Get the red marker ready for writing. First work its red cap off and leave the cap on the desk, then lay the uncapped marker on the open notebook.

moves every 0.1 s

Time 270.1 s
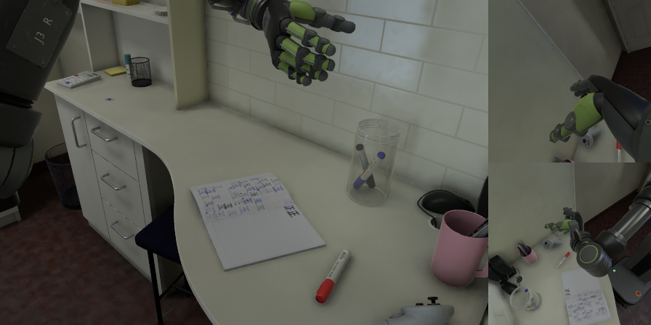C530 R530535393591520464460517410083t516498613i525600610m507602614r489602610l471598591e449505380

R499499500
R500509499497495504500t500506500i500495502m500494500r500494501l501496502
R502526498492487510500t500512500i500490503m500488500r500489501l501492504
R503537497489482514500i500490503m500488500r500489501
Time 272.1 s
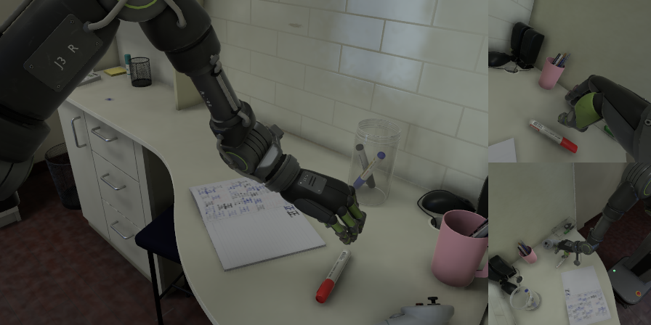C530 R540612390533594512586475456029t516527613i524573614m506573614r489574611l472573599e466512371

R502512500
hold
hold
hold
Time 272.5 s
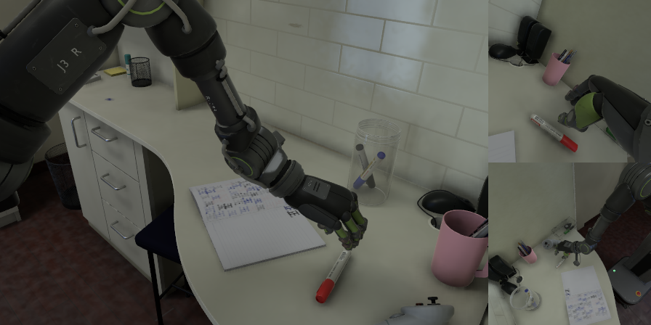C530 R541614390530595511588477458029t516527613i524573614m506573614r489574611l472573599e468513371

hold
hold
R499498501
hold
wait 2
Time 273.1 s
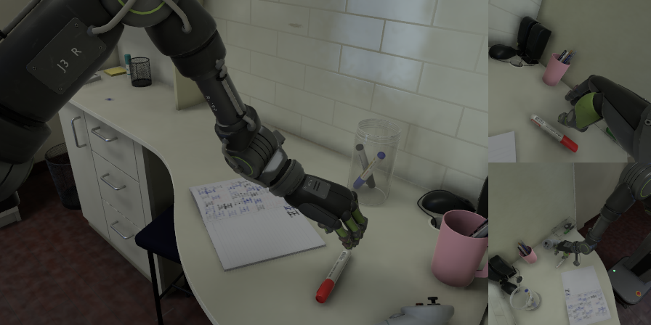C530 R541614391531595511588477458029t516527613i524573614m506573614r489574611l472573599e468513371

R502509501497500507500
R504519502494500514500
R506524504493499517500
R505525505494499517500
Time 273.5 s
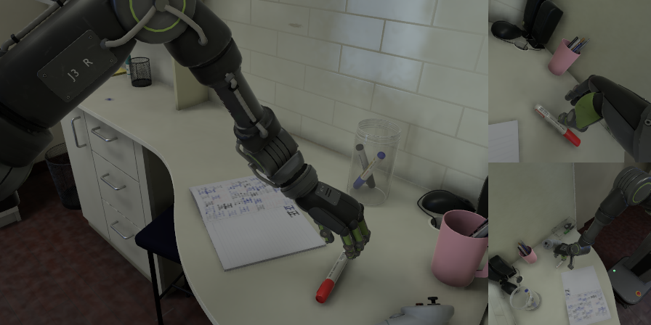C530 R542622392512599504591491460029t516527613i524573614m506573614r489574611l472573599e471517372

R504525504494500516500
R503525502495500514500
R502524501497500510500
R500523500
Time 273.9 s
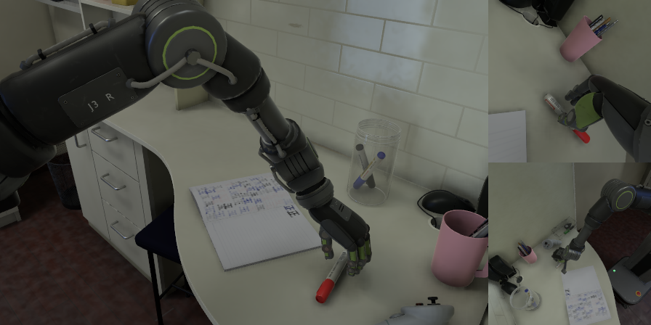C530 R543632392495600498591504460029t516527613i524573614m506573614r489574611l472573599e480528368

R499519501499499501500
R499515501
R499508500
hold
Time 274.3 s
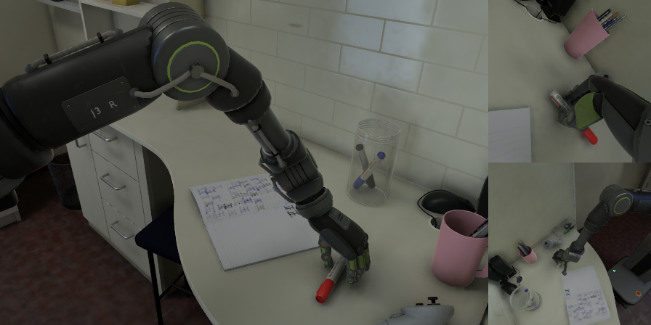C530 R544637392495600497592504460029t517528613i524573614m506573613r489574611l472573599e481533370

Ri501500500m500501501
R498506500
Ri501501500
R496503501t499499500e498499504
R495500502t500502500i500497500m500500501r500497500l500502500
R495500502t500505500i500494500m500497501r500495500l500500501
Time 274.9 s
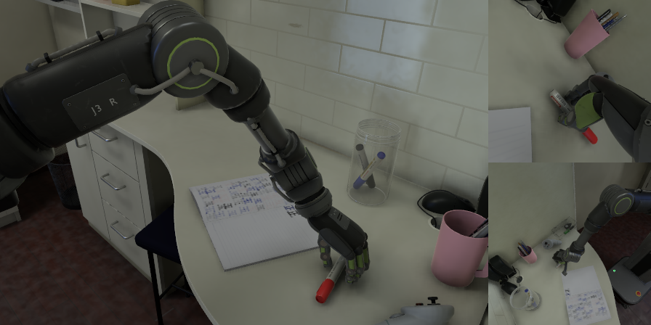C530 R543637392494600497592504460029t516527613i525572614m506574614r489574611l472573599e480532371

Rr500495500
Rt500505500i500495500m500495500r500495500
Rt500505500m500494500r500495500l500495500
Rt500504500i500497500m500494500r500495500l500494500
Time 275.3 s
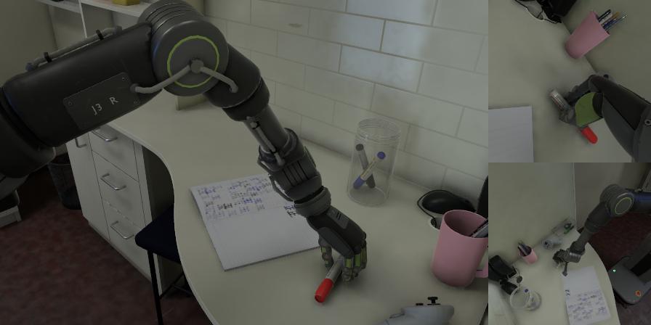C530 R543636393494600497592504460019t516533613i525566613m506570615r489567611l472571599e480532371

Rt499500500i500499500m500494500r500494500l500495500
Rt500499500m500494500r500494500l500494500
Rm500494500r500494500l499495500
Rm500494500r500494500l499495500
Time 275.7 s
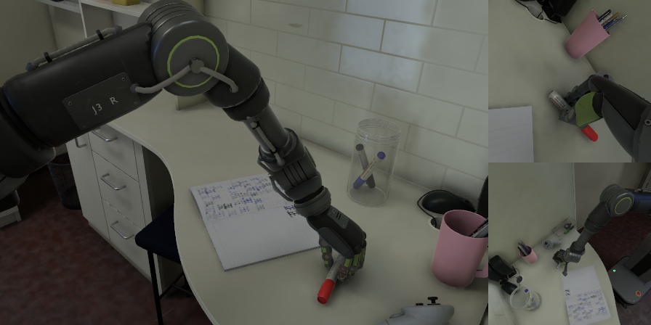C530 R543636393494600497592504461016t516532614i525565613m506564615r489561612l472561599e480532371

Rm500494500r500500499l500495499
hold
Rt501511497i499496499m500498498r500498499l500501500
Rt502518494i499493498m500497497r500499500
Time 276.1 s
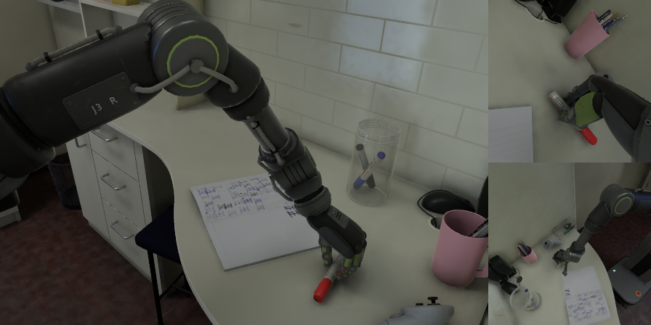C530 R543636393494600497592504461015t516531614i525564613m506561615r489560611l472557598e480532371

R498501500t502523492i499491498m500495497r500499500
Rt502520493r500499500
Rr500498499
Rm500493497
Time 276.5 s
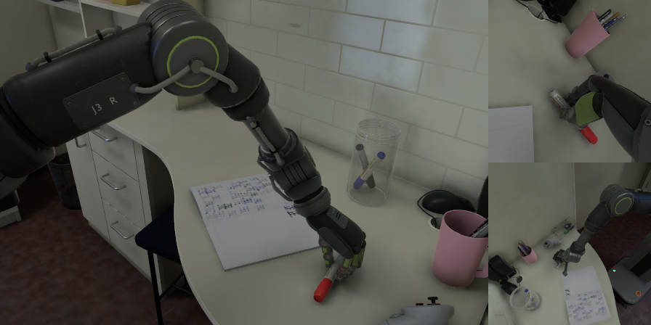C530 R543637393494600497592504461012t516534613i525564613m507562615r489559611l472559599e480532371

Rr500497499
R498499499
R496492499r500499500
R493484497500501500500
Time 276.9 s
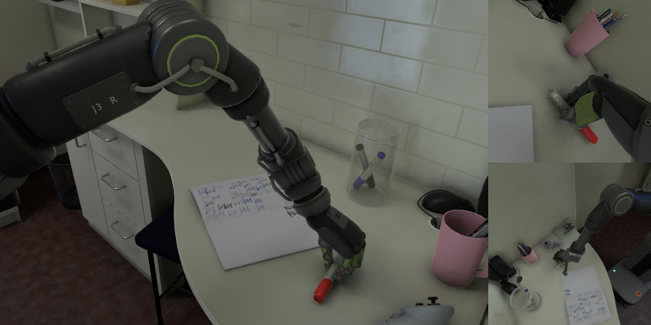C530 R542636393494600497592505460012t516534613i525563613m507561614r489559611l472559599e480531371

R485482494500503499500
R476486490501505499500r500497499
R470492488501507499500
R467497487501508500500
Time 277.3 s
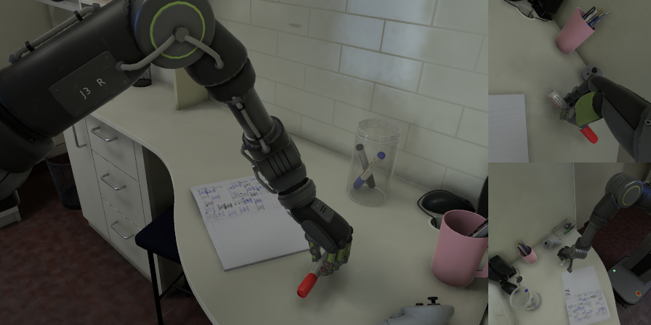C530 R534630389495600499589504455012t516534613i525563613m507561614r489559611l472559599e476522369

R466500486500509500500e487486507
R465500486500509499500
R465500486500509499500
R465500486501509499500
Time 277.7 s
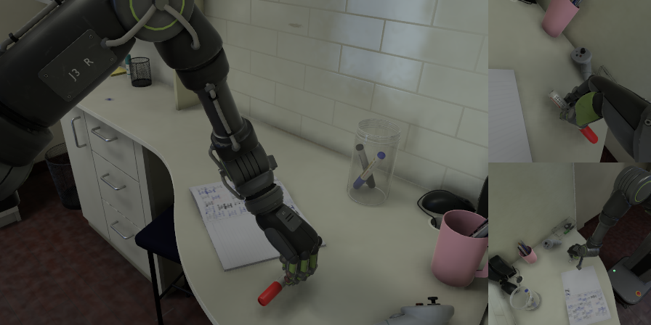C530 R522630384496600500583503445012t516534613i525563613m507561614r489559611l472559599e470516372

R465500486501509500500
R465500486501509500500
R464500486500509500500
R464501486500508499500
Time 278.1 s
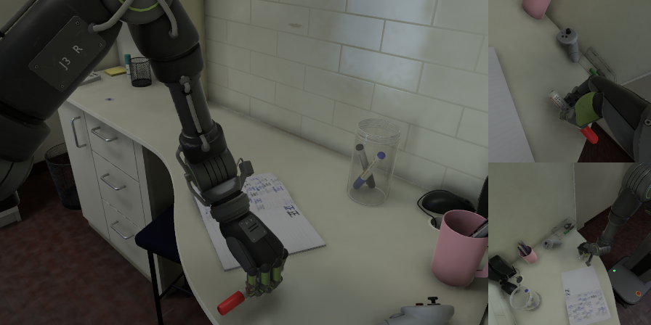C530 R505631377497600502574503433012t516534613i525563613m507561614r489559611l472559599e465512374

R466504487501508499500e489497510
R470509488501507500500e493502512
R481513493500505500500e499509513
R493515498
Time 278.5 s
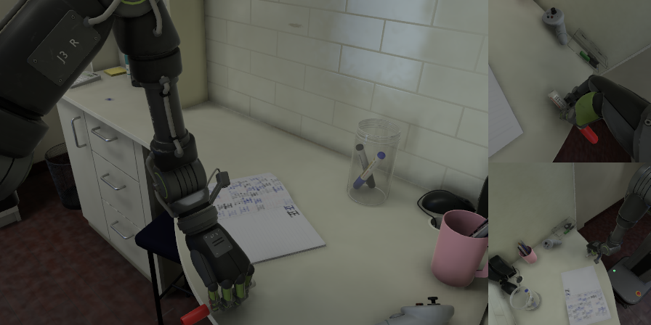C530 R494634372499600503568503426012t516534613i525563613m507561614r489559611l472559599e462513379

R499511500
hold
Rm499495499
hold
